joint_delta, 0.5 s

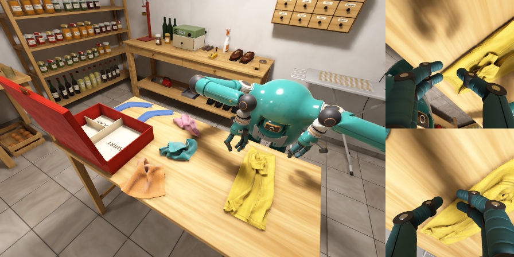R joints 130 66 -74 111 105 -94 -64, 480 -120 116, 9 0 -100, -76 65 -6, 22, tips 0 -20 146, 12 19 147, -12 19 147. L joints 118 77 -56 133 -65 89 52, 360 129 110, -1 -18 -98, 82 -57 9, 22, tips 0 20 145, 12 -19 147, -12 -19 147. Torso joints 332. Base. Camera 1116 -7 714, -68 -37 -63, -51 86 5

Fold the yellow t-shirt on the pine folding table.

R498475505492504498462537t500481500i500519500m500519500 L500499500499500500500501t500501500i500500500m500499500 B500500500
